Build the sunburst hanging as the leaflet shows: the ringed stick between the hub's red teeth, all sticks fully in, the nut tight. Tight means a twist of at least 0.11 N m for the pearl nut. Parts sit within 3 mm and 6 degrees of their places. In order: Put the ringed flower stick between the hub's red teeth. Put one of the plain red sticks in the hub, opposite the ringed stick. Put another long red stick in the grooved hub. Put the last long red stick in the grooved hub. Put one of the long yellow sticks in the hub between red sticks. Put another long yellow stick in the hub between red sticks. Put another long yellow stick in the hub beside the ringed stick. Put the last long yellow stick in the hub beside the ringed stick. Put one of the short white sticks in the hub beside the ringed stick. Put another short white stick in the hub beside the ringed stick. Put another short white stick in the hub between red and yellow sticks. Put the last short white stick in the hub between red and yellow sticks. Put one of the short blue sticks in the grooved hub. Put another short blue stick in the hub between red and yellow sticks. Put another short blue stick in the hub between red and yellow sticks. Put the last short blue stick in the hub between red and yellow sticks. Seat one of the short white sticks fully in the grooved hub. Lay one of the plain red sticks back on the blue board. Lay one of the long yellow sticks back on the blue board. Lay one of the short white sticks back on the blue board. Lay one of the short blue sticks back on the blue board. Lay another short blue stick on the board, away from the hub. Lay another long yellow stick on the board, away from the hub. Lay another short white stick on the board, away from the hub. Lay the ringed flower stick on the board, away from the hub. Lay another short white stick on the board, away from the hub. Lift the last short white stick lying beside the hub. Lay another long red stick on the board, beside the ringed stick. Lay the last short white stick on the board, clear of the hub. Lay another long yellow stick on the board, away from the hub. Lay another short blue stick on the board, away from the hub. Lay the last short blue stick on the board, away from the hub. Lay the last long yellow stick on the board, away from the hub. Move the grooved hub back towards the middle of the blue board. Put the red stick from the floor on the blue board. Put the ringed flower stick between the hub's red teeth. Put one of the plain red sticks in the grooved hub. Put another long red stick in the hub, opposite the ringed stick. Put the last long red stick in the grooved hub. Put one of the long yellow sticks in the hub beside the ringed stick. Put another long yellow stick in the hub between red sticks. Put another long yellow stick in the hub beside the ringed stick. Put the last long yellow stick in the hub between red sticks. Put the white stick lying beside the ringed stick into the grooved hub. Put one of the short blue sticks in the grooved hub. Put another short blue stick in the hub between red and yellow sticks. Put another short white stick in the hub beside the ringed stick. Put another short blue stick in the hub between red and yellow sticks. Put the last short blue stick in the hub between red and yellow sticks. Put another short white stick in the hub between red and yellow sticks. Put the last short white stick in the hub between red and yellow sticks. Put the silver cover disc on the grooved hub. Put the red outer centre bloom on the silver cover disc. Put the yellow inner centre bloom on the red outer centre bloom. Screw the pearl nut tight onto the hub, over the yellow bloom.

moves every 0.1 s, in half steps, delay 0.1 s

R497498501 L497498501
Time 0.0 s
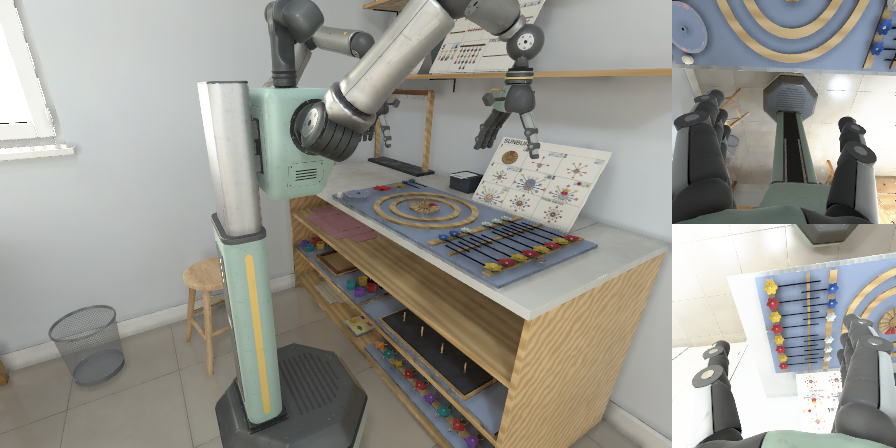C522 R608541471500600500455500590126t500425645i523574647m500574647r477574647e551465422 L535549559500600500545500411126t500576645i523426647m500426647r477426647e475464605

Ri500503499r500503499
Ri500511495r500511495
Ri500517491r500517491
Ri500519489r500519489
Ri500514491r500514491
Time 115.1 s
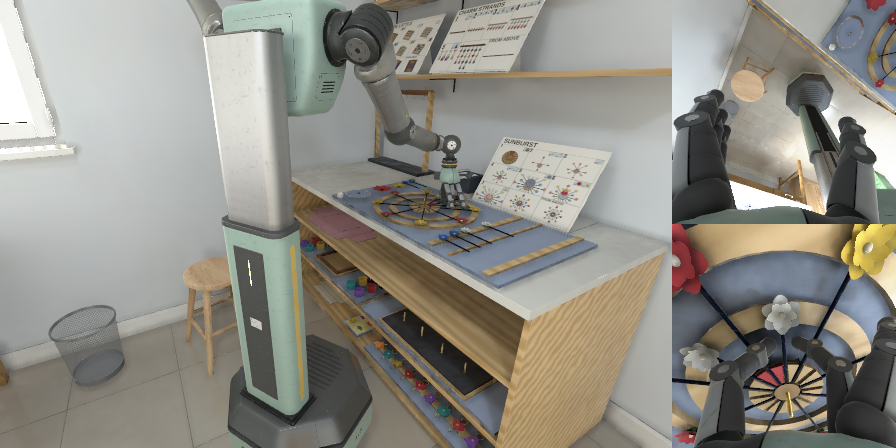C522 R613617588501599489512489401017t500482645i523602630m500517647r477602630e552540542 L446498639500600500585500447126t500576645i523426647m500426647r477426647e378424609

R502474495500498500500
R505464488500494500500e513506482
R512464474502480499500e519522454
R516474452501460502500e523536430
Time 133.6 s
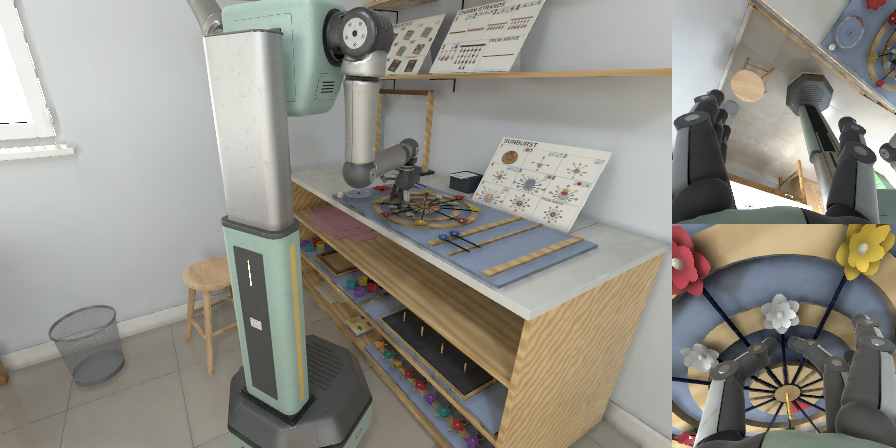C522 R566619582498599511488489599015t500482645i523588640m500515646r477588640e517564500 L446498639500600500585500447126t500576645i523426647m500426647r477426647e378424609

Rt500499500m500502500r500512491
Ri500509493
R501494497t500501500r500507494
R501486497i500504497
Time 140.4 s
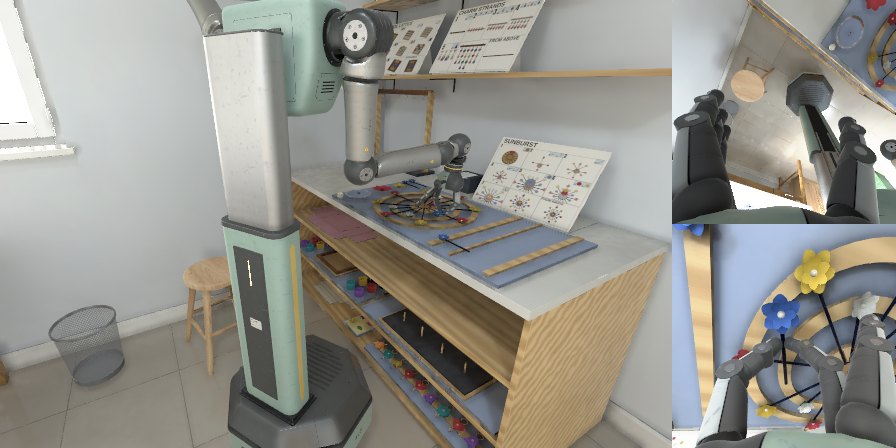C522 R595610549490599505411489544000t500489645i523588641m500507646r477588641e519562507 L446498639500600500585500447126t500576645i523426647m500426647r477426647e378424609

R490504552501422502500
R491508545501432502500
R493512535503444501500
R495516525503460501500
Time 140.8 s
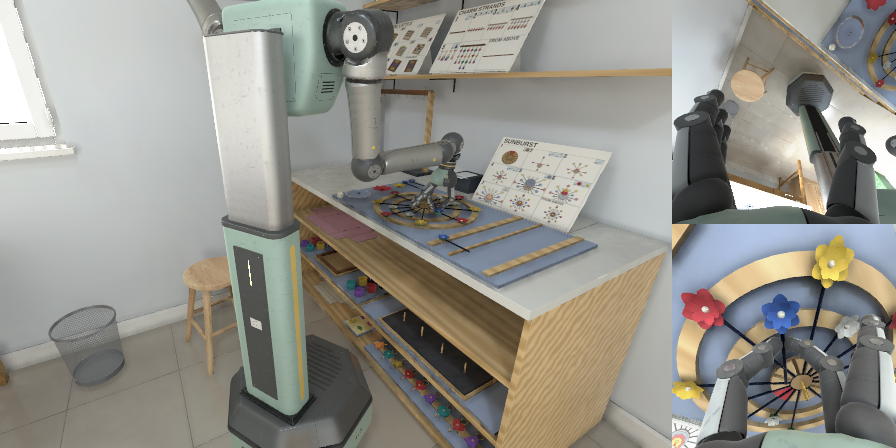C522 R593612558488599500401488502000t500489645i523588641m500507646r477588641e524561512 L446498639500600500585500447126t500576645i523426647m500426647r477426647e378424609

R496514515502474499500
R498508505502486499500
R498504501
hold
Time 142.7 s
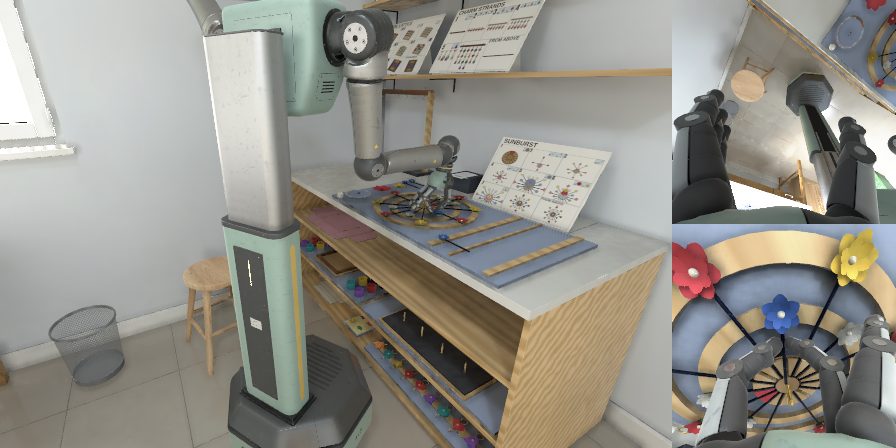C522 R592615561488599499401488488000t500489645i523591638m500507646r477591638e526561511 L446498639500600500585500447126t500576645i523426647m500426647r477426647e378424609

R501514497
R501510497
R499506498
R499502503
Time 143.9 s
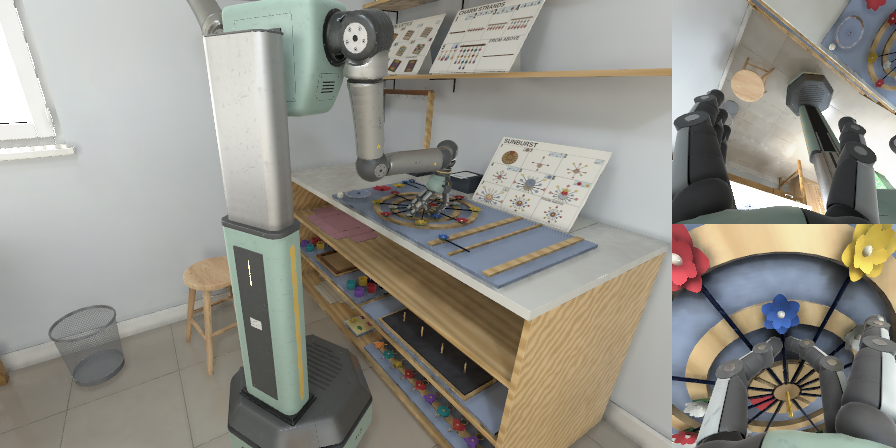C522 R592619562488599498402488486000t500489645i523591638m500507646r477591638e527561511 L446498639500600500585500447126t500576645i523426647m500426647r477426647e378424609

hold
hold
Rt500503499i500501499m500495498r500501499
Rt500501500i500499500m500499500r500499500
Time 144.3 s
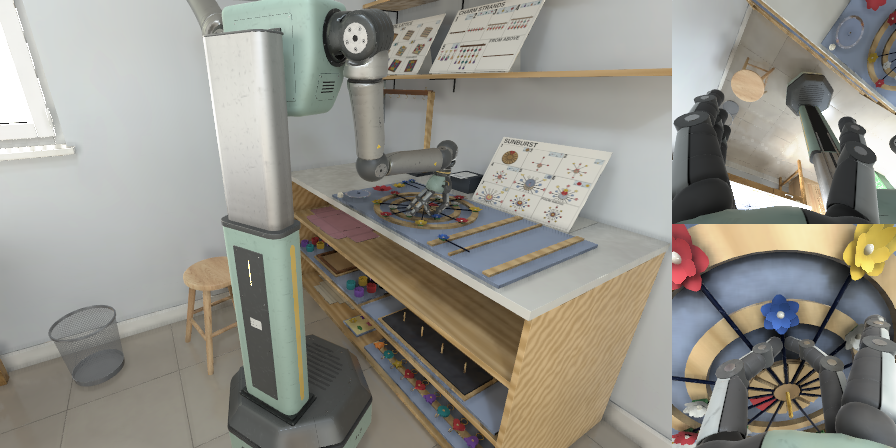C522 R592619562488599498402488486001t500489645i523591638m500507646r477591638e527561511 L446498639500600500585500447126t500576645i523426647m500426647r477426647e378424609

Rt500499500i500501500m500501500r500501500
hold
Rt500498500i500500501m500501500r500500501
Ri500500501r500500501
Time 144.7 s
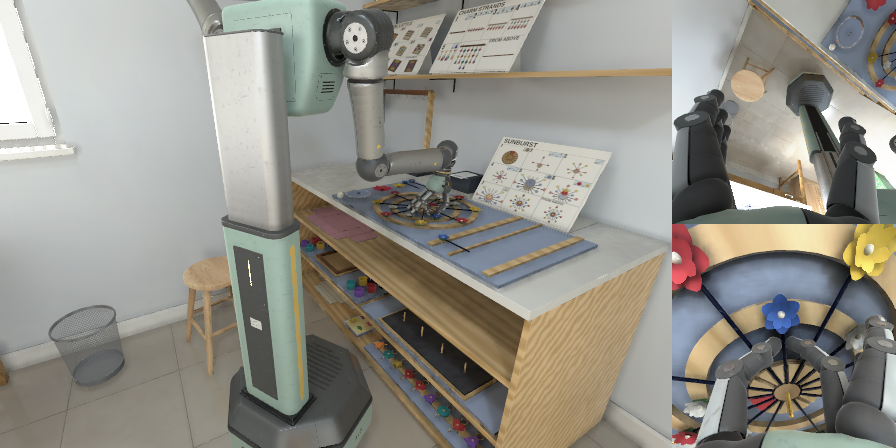C522 R592619562488599498402488486004t500488645i523592638m500509647r477592638e527561511 L446498639500600500585500447126t500576645i523426647m500426647r477426647e378424609

Rt500494500i500500501m500505500r500500501
Rt500494500i500505496m500507500r500505496
Ri500507494r500507494
Rt500498500i500505496r500504496
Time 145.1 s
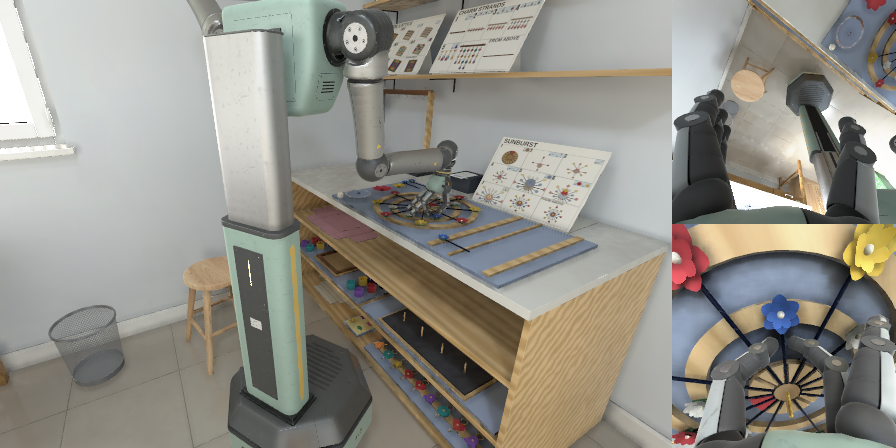C522 R592619562488599498402488486015t500482645i523594636m500515647r477594636e527561511 L446498639500600500585500447126t500576645i523426647m500426647r477426647e378424609

Rt500499500r500504496
Ri500504496r500505496
R501494497i500504497
R501486497i500504497
R499474498
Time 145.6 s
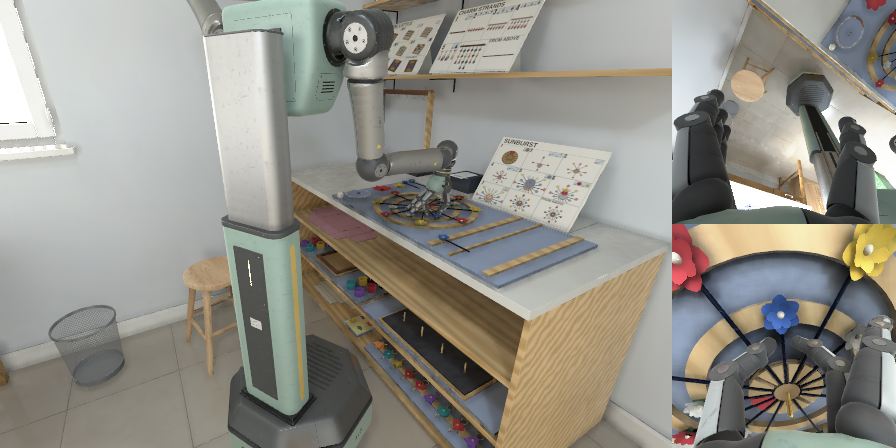C522 R593617562489599498402488486017t500482645i523597634m500516647r477596635e527561511 L446498639500600500585500447126t500576645i523426647m500426647r477426647e378424609

R498464496500504500500i500504496r500504497
R499464489500512500500i500504496
R501474479500524500500r500504497
R500486469500538500500r500504496
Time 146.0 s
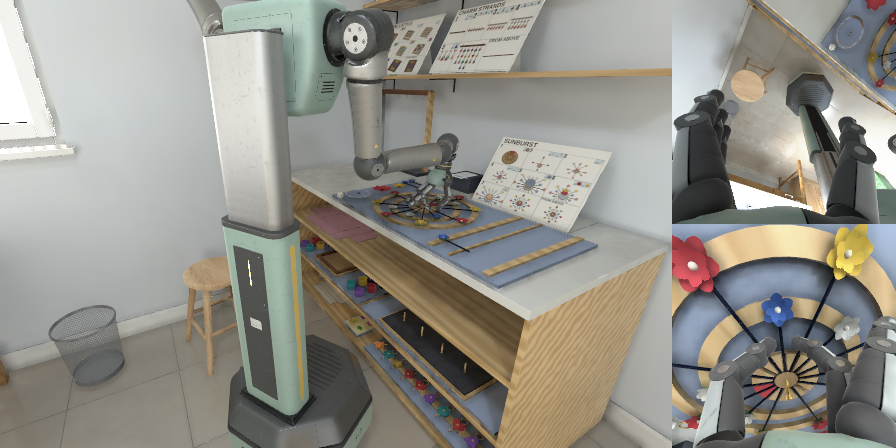C522 R592610560489599500401489496017t500482645i523598633m500516647r477600632e524561513 L446498639500600500585500447126t500576645i523426647m500426647r477426647e378424609

R499492458498550501500
R500496446498564501500r500503497
R499498440500576500500
R498500434500582500500
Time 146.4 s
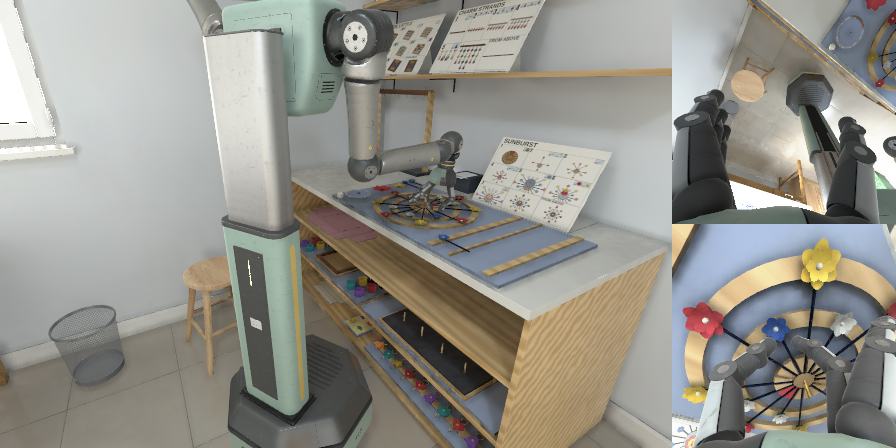C522 R592610552489599504407488534017t500482645i523598633m500516647r477599632e518562508 L446498639500600500585500447126t500576645i523426647m500426647r477426647e378424609

R499498431497586499500
R497498432497586499500r500504496e469506455
R499500431499586498500e470504450
R499500431499586498500e474502448
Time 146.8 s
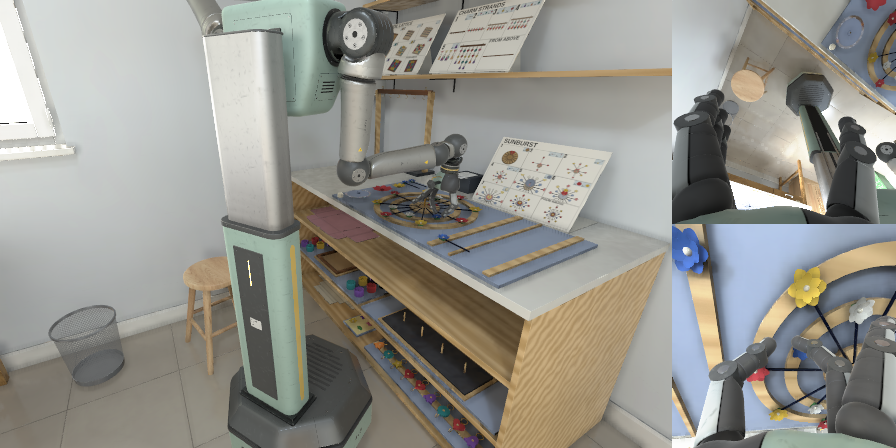C522 R592610535495599510454488588017t500482645i523598633m500516647r477600631e510563500 L446498639500600500585500447126t500576645i523426647m500426647r477426647e378424609

R497500432498586501500e477500454
R497500432498584501500e480498452
R498498434499584498500e480496456
R498498434499584498500
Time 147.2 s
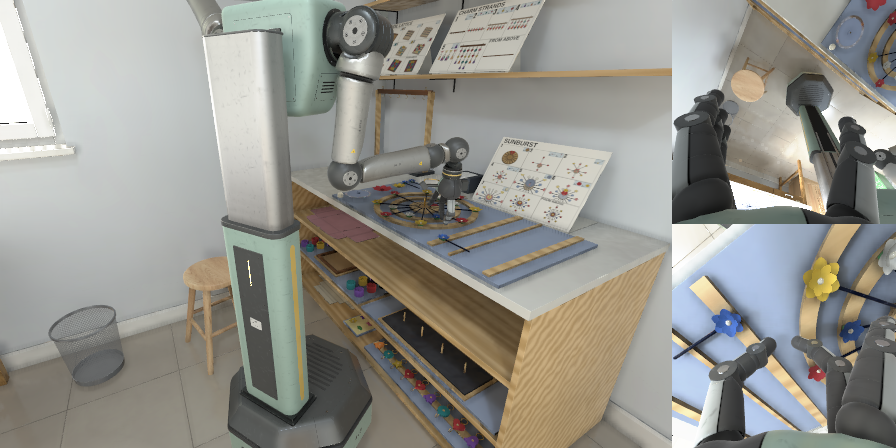C522 R591610523500599511509489599017t500482645i523598633m500516647r477600631e504563490 L446498639500600500585500447126t500576645i523426647m500426647r477426647e378424609

R497500432498586501500
R498502438498580501500
R498508443497572499500
R499512453499558498500e495498473
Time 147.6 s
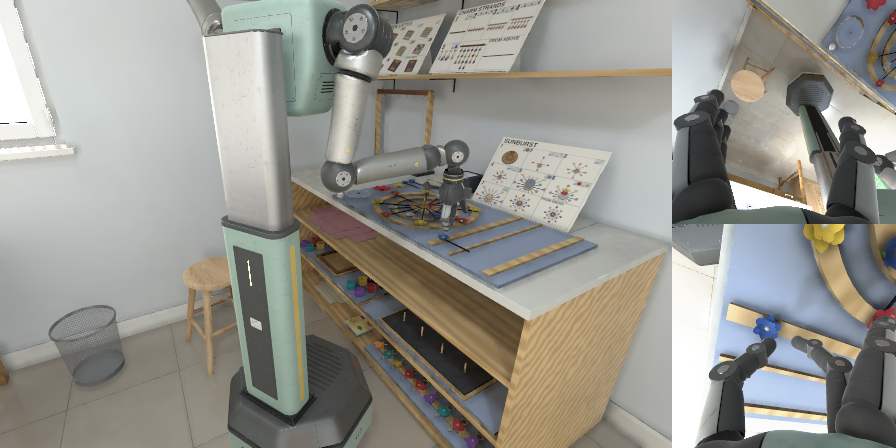C522 R591610509507599509566489574017t500482645i523598633m500516647r477600631e500562484 L446498639500600500585500447126t500576645i523426647m500426647r477426647e378424609

R499512462500546500500e502498477
R501512475500530500500
R499514485498518501500
R498514492498508501500
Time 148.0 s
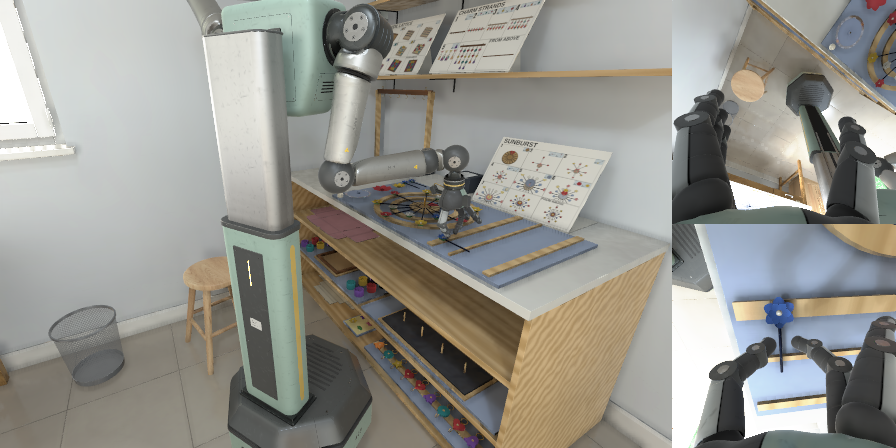C522 R591613502509599506586489549017t500482645i523598633m500516647r477600631e500561482 L446498639500600500585500447126t500576645i523426647m500426647r477426647e378424609

hold
hold
hold
hold
Re511502490
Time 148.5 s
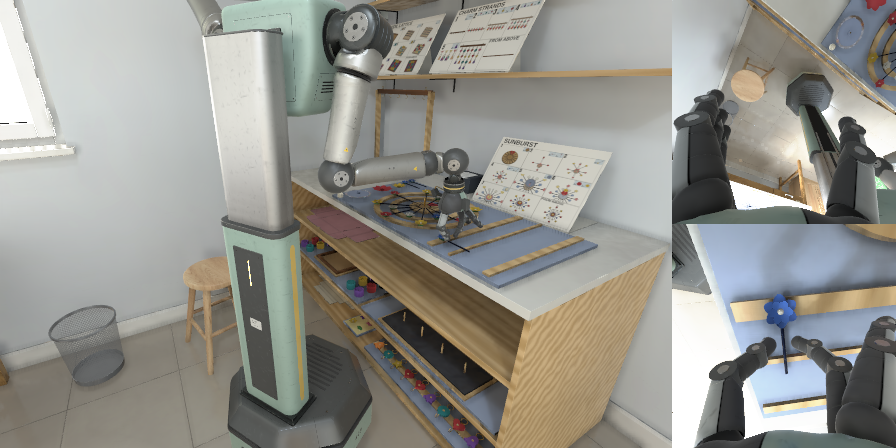C522 R591614502509599505587489549017t500482645i523598633m500516647r477600631e500561483 L446498639500600500585500447126t500576645i523426647m500426647r477426647e378424609

Re520502481
Re524502477
Re526502476
Re527502478
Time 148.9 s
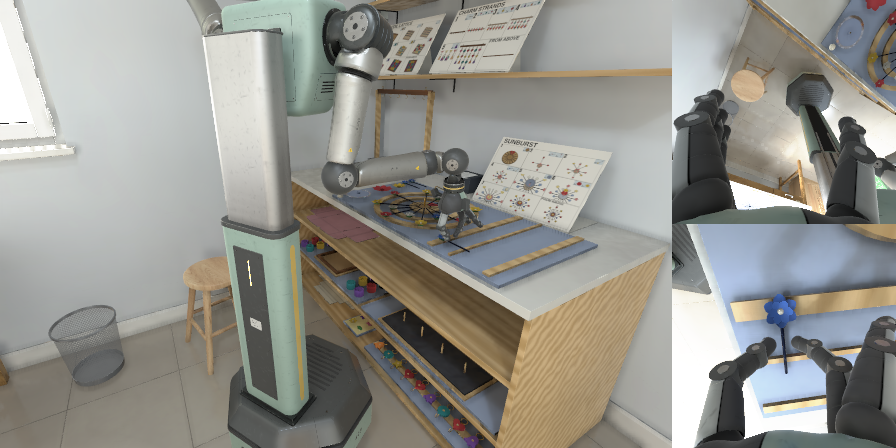C522 R591614502509599505587489549017t500482645i523598633m500516647r477600631e504562478 L446498639500600500585500447126t500576645i523426647m500426647r477426647e378424609

R501506497t500504500i500505496m500495500r500503498e520502495
R502518495t500505500m500494500e504504525
R502526495t500505500m500494500e496506545
R500524496t500505500m500494499e492506542
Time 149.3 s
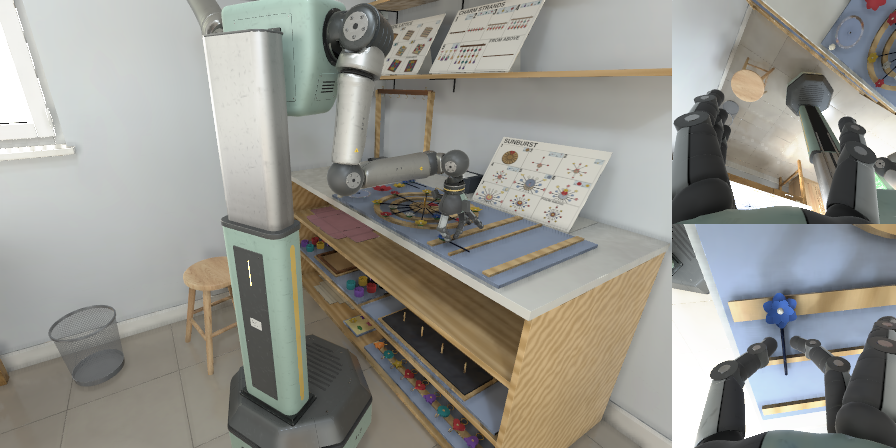C522 R591618501509599506587489549008t500485645i523601631m500512647r477602630e506562482 L446498639500600500585500447126t500576645i523426647m500426647r477426647e378424609

R499516498t500505500m500494499e495502530
Rt500505500m500494500e500502513
R500504496t500501500m500499500
Rt500503499i500500499m500494497r500498502
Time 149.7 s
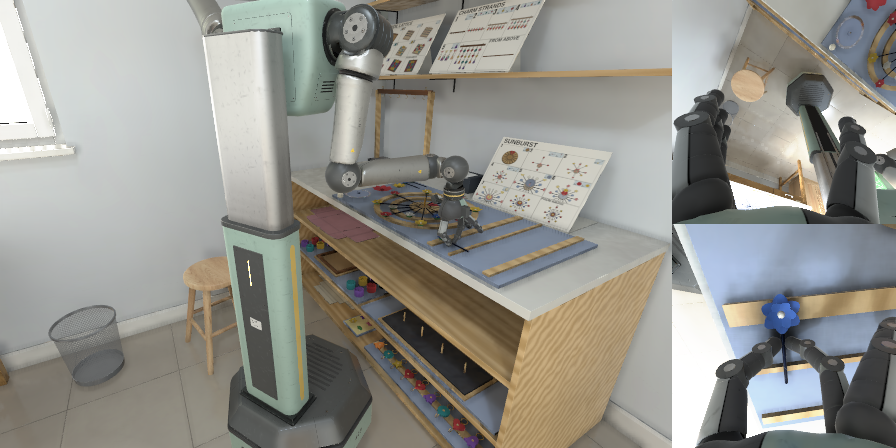C522 R591619501509599505587489549002t500489645i523602630m500509648r477603629e505562486 L445498639500600500585500447126t500576645i523426647m500426647r477426647e378424609

Rt500505497i500496503m500489494r500494505
Ri500493506
Rt500506498i500493505r500494505
Ri500495503r500494505
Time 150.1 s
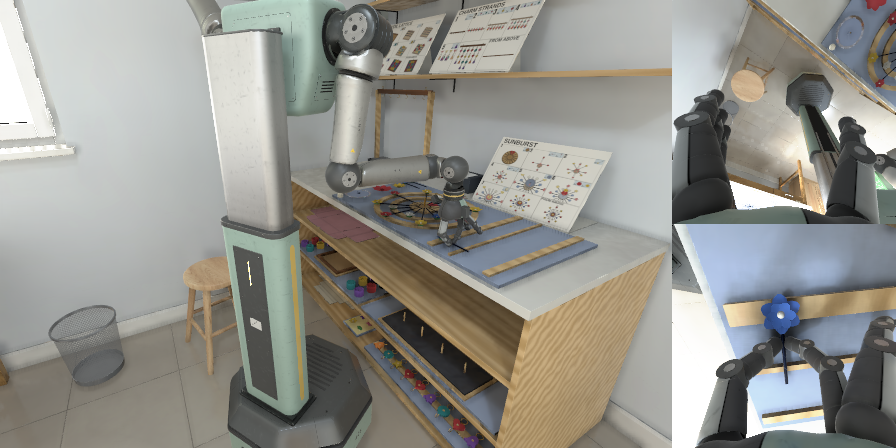C522 R591620501509599505587489549000t500489644i523594636m500507646r477598633e505562486 L446499639500600500585500447126t500576645i523426647m500426647r477426647e378424609

Ri500496503m500490496r500494505
Ri500493504r500493505
hold
R501498497i500496502
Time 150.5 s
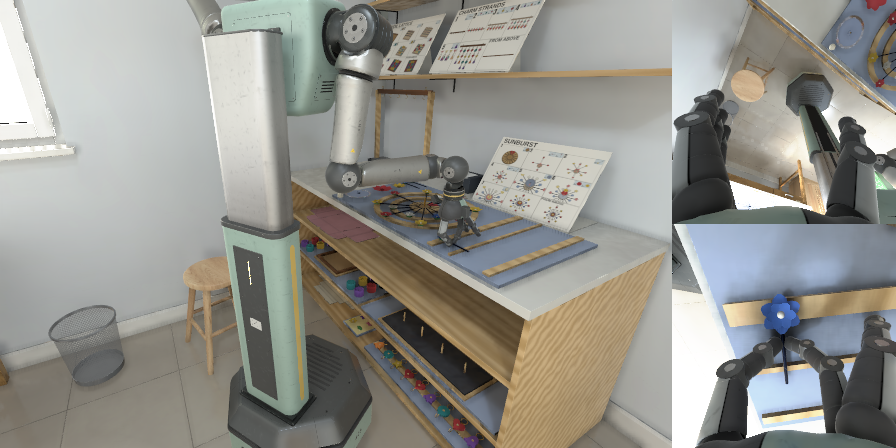C522 R591619501509599505587489549000t500490644i523588640m500508646r477591639e505562486 L446498639500600500585500447126t500576645i523426647m500426647r477426647e378424609

R501490497i500496502r500497502
R502478499i500495502r500497502
R502468499502502499500
R501466502502508499500i500496502
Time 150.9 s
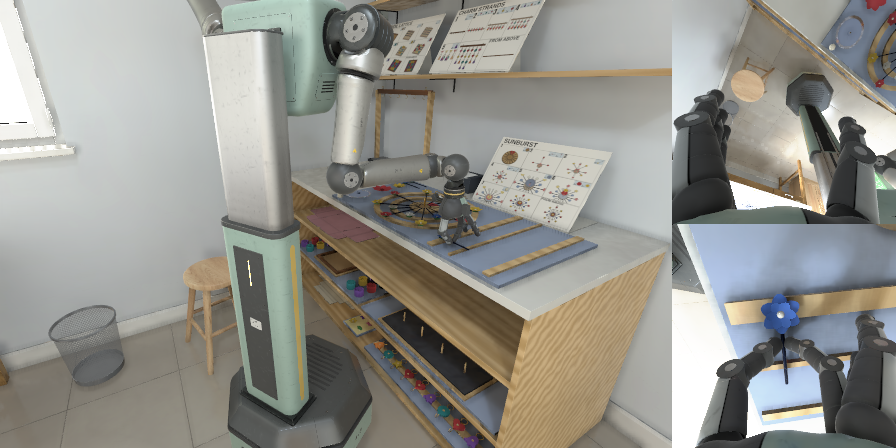C522 R592616501509599505587489549000t500489645i523582643m500507647r477587641e507562478 L446498639500600500585500447126t500576645i523426647m500426647r477426647e378424609

R504468512500516500500i500497501
R508474525500528500500
R510482538500542500500
R513492547500554500500e560494468
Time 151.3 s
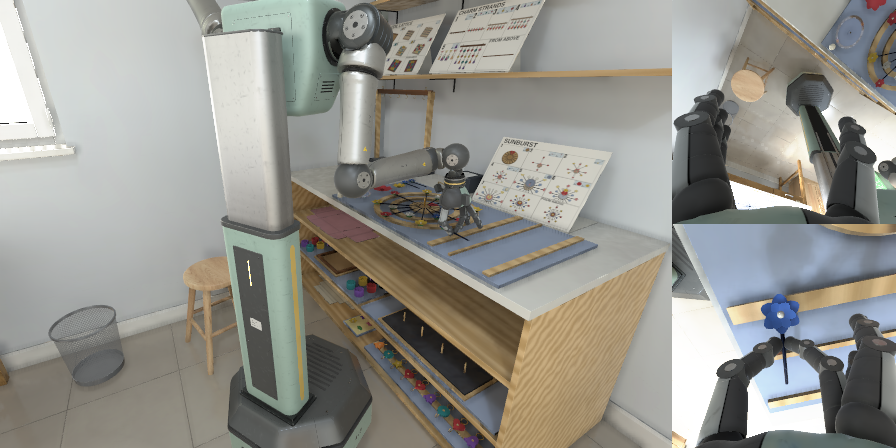C522 R593610506511599503595489529000t500489645i523578645m500507647r477586642e516560466 L446498639500600500585500447126t500576645i523426647m500426647r477426647e378424609

R515496557502566499500
R517498565502574499500
R517498570502582499500
R518498571502586499500e590492528
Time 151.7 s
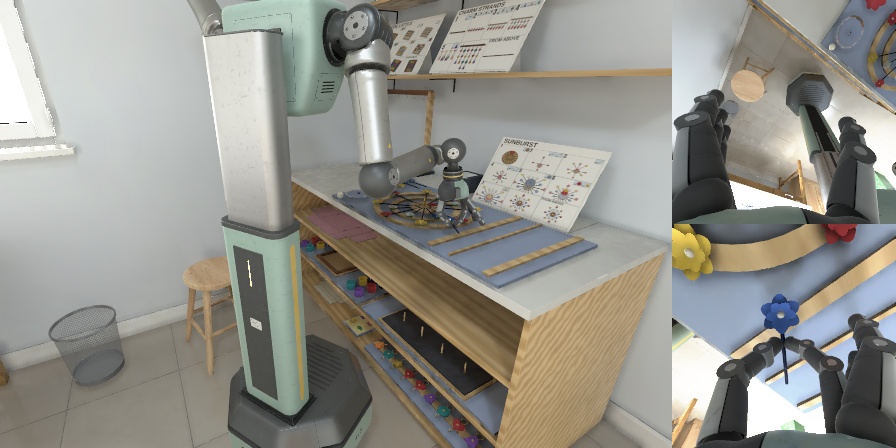C522 R596610518511599497598489484000t500489645i523578645m500507647r477586642e535558464 L446498639500600500585500447126t500576645i523426647m500426647r477426647e378424609

R520498575500588500500e567498549
R519498578501588502500
R517498579502590499500e552500572
R518498576502590499500e544498579
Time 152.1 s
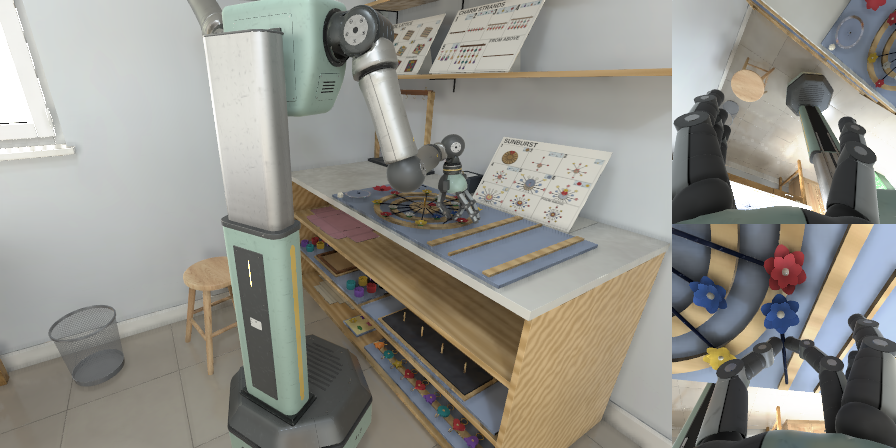C522 R600610535507599491567489427000t500489645i523578645m500507647r477586642e550557476 L446498639500600500585500447126t500576645i523426647m500426647r477426647e378424609

R519500578502590499500e534498586
R521498577502588499500e528494591
R518498576500590500500e520490593
R518500571500586500500e514486594
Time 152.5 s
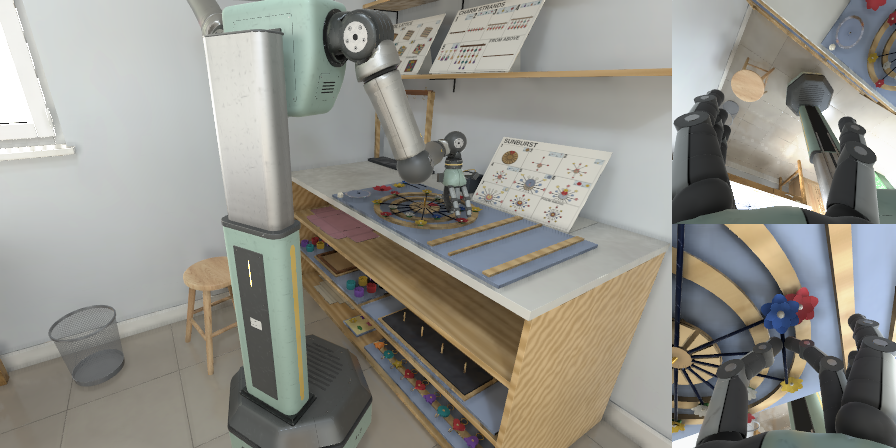C522 R605610552500599489505489401000t500489645i523578645m500507647r477586642e556556495 L446498639500600500585500447126t500576645i523426647m500426647r477426647e378424609

R515506566499578498500e508484590
R514508558499568498500e499486581
R511512544502554499500e491488572
R508514529502538499500
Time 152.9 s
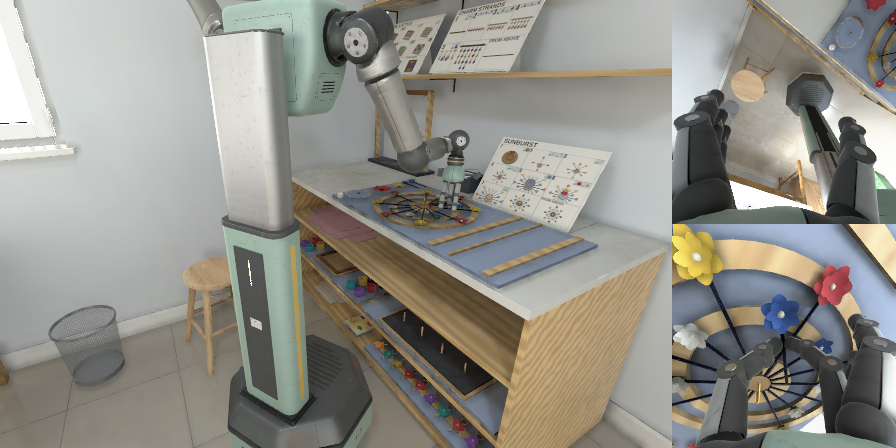C522 R608611566494599490451488413000t500489645i523578645m500507647r477586642e557553513 L446499639500600500585500447126t500576645i523426647m500426647r477426647e378424609

R502512517499524498500
R500506509499512498500
R501502502
hold
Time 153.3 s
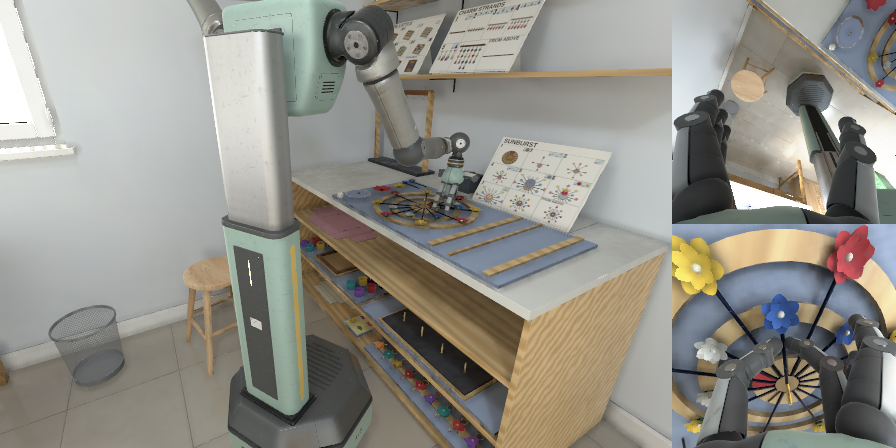C522 R609614570493599491438488422000t500489645i523578645m500507647r477586642e556551518 L446498639500600500585500447126t500576645i523426647m500426647r477426647e378424609

hold
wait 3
R500498496
hold
hold
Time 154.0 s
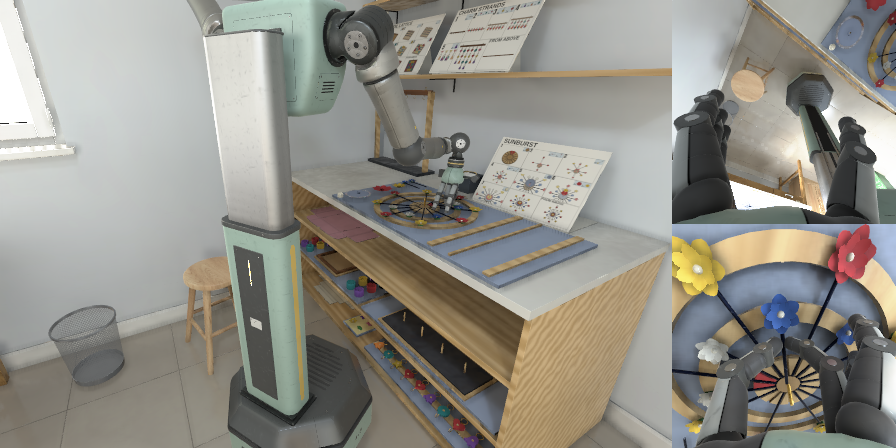C522 R609614570493599491438488422000t500489645i523578645m500507647r477586642e556551518 L446498639500600500585500447126t500576645i523426647m500426647r477426647e378424609

Ri500502499r500502499
Ri500505498
hold
Ri500505498r500502499
Ri500505498
Ri500505497
Ri500505497r500502499
Ri500505497
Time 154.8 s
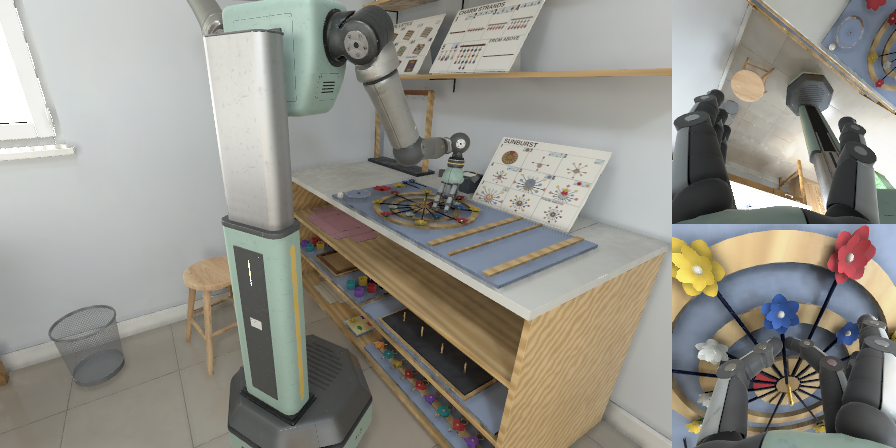C522 R609614570493599491438488422000t500489645i523587641m500507647r477589640e556551518 L446498639500600500585500447126t500576645i523426647m500426647r477426647e378424609

hold
hold
R496506497
R492514497
R492516497
